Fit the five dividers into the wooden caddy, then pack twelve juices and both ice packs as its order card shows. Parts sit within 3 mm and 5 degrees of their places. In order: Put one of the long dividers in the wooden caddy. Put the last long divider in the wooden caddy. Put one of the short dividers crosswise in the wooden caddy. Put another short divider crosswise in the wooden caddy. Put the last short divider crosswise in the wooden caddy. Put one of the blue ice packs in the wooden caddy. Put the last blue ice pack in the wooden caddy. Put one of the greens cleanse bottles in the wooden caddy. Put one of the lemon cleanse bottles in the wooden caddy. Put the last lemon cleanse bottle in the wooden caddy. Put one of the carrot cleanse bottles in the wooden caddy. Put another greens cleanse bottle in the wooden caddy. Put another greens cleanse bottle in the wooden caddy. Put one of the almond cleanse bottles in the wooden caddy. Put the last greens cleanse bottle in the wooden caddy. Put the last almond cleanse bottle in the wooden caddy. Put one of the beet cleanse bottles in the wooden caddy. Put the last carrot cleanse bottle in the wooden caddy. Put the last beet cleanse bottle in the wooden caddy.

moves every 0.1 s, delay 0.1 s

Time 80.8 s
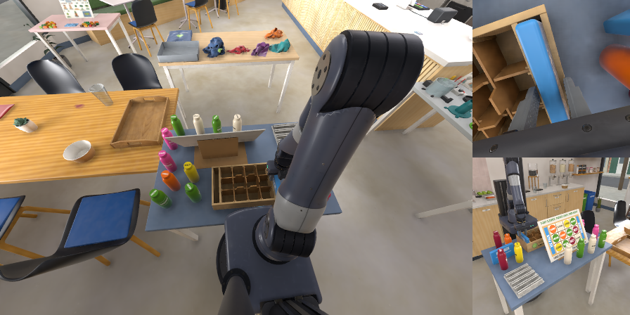C558 R547669329500600499600500508036e543531302 E494557

hold
R500489499
R501478500
R502466506500504500503
R505460513500509500500
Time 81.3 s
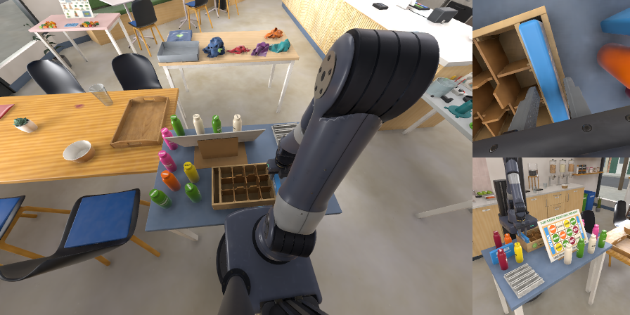C558 R547665329500600499600500508036e542529296 E494557

R510468522500517500500
R515483529500524500500
R519496531500527500500
R521502528500528500500
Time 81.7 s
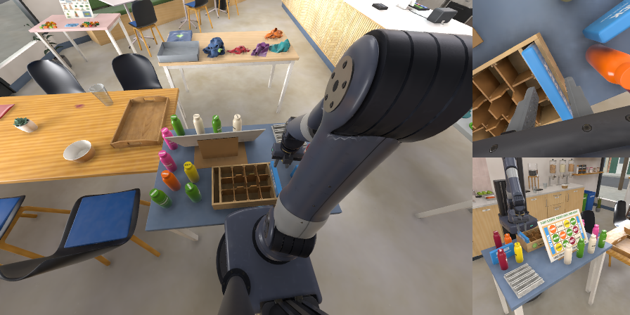C558 R552651340500600499598500479039e542527290 E494557

R523505523500529500500
R525506518500529500500
R527506512501528500500
R529506508501528500500
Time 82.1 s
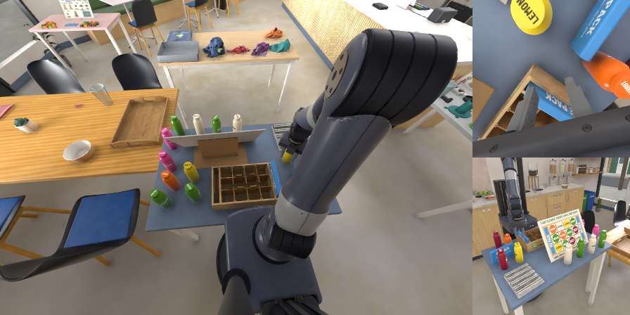C558 R561653348499600498583500444039e546530298 E494557

R532506503500528499500
R534506499500529499500
R535506494500528500500
R534505490500526500500
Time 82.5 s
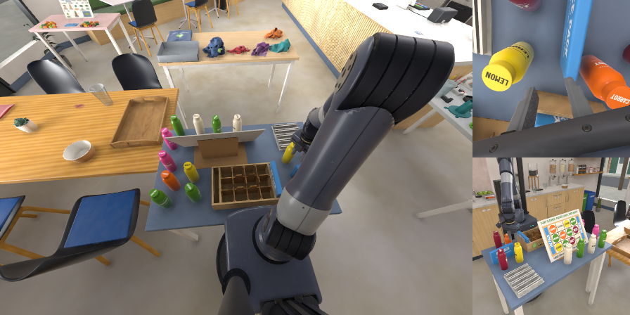C558 R574656350499600499552499415039e553533302 E494557

R527504490500520499500
R518502492500513499500
R509501496500507499500
R503500498
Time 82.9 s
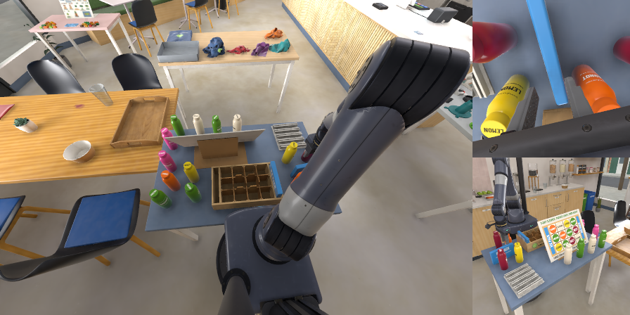C558 R586658347499600499524499403039e559534302 E494557

hold
hold
R503506499
R507514498
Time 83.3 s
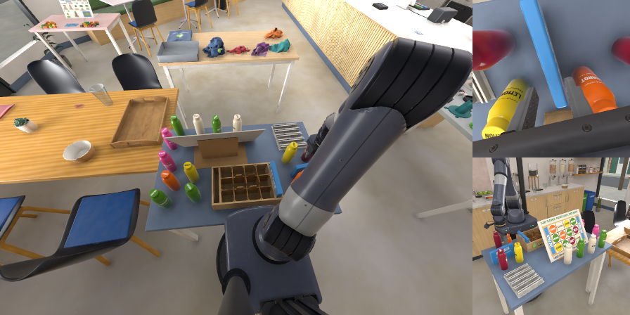C558 R587659346500600499522499402039e560535302 E494557

R511520499
R512522500
R511519502
R509515501
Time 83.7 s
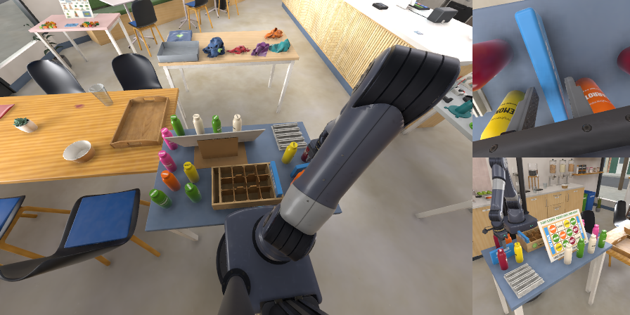C558 R591667346499600499522499402039e564538307 E494557

R506510501
R503505501
R501502500
hold
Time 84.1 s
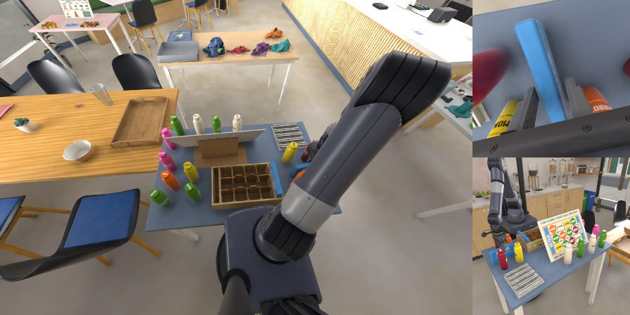C558 R594671347499600499522499402039e568541310 E494557

hold
hold
R500499499500500500461
hold
hold
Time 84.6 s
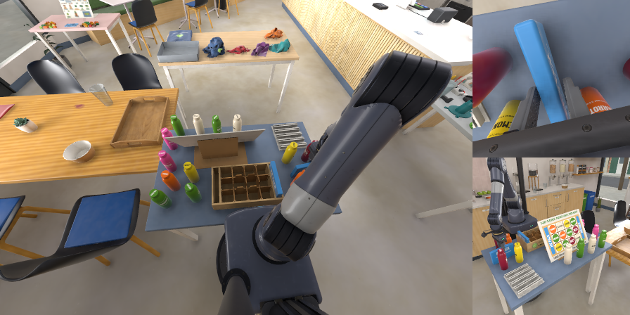C558 R594671347500600499522499402025e568542310 E494557

hold
hold
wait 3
R500490500
R499478500
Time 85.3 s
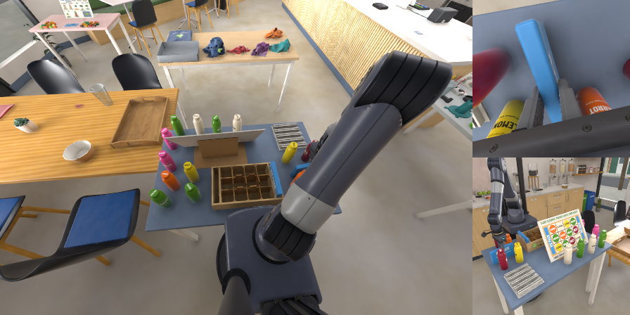C558 R594671347500600499522499402022e568542310 E494557

R498462500
R495451499501498500500
R484450497501494500500
R472456494500490500500
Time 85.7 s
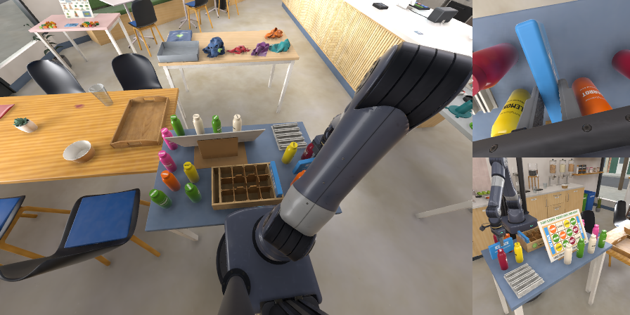C558 R592654347499600500524500403022e558532298 E494557

R462466491499487500500
R456475491500485500500
R451483490500483500500
R449488489500482501500
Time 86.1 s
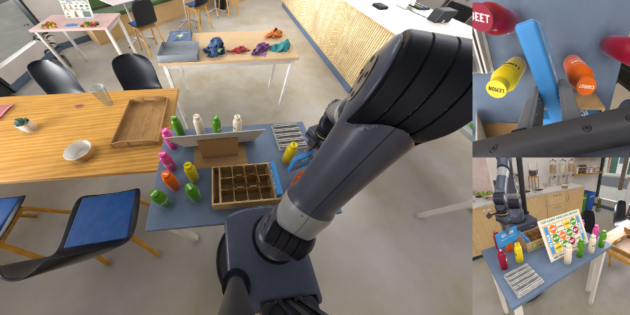C558 R575641343500600499543499410022e545526285 E494557

R449492489500481501500
R448494490500481500500
R447495490500482500500
R448496490500482501500
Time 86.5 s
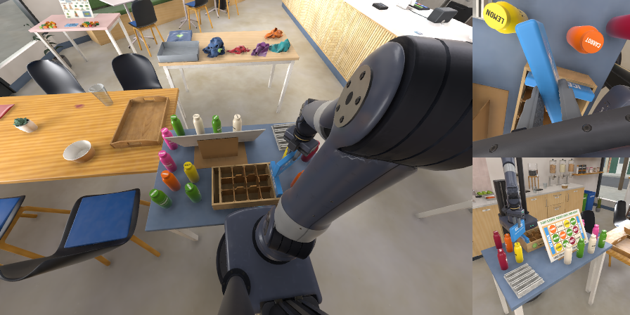C558 R556638339500600499564499423022e539525277 E494557

R448496489500481501500
R448495489500481501500
R448495489500482501500
R447496490500482501500
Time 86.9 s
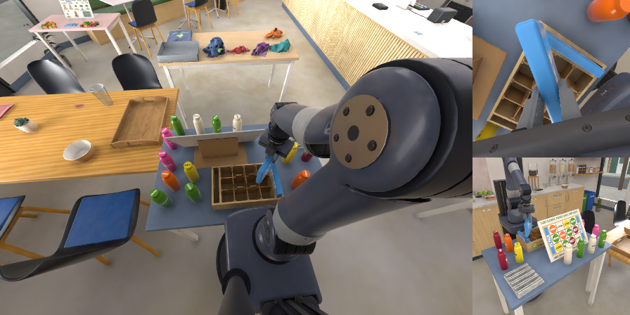C558 R533636334501600499582499443022e536524270 E494557

R447496490500481500500
R447495490500481500500
R448496490500482501500
R448497490500482501500
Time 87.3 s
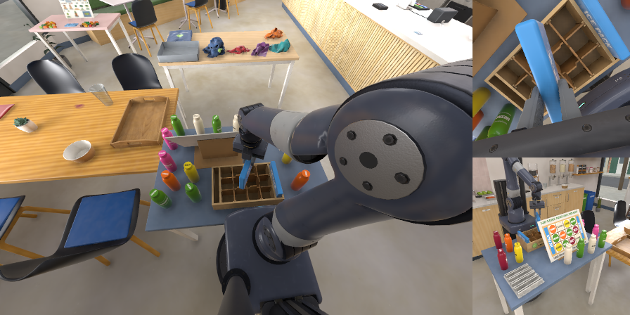C558 R511635329501600500595499468022e536524269 E494557

R448501490500481501500
R449507490499482501500
R455518491499484501500
R464527493500487501500
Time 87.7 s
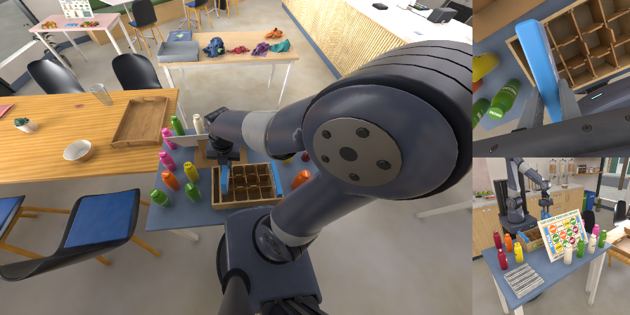C558 R489636325501600500600499495022e530525274 E494557

R479527496500492500500
R492521498
R498511500
R500503500
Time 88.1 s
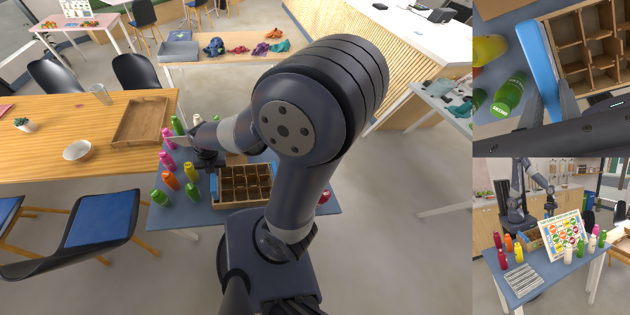C558 R478646323501600500600499507022e520527283 E494557

hold
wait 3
R502499500
R502499501
hold
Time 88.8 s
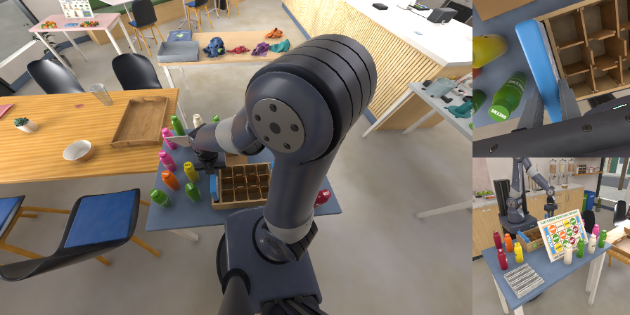C558 R478648323501600500600499507022e519527284 E494557

hold
hold
R501503499
R502510498
R502519498500499500500
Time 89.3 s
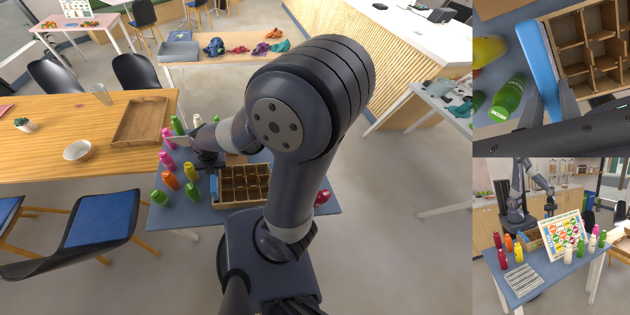C558 R478648323501600500600499507022e519528284 E494557

R501525499
R501528500
R501527500
R501523499
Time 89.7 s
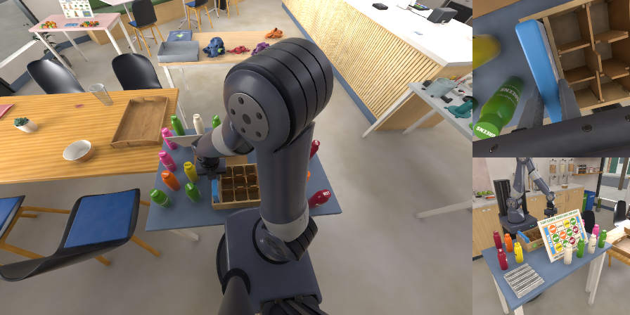C558 R478661323501600500600499508022e510532293 E494557

R501518499
R501512499
R502507500499500500514
R501502500
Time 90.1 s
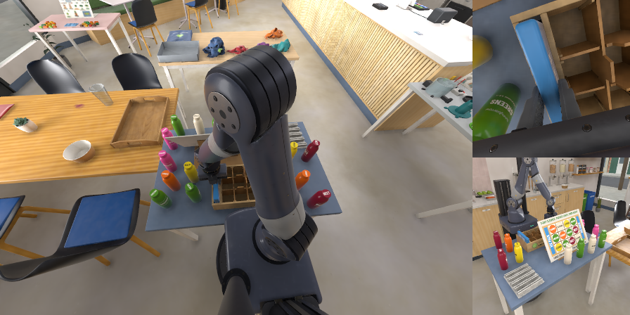C558 R478668323501600500600499508022e506535297 E494557

hold
R501500499
hold
hold
hold
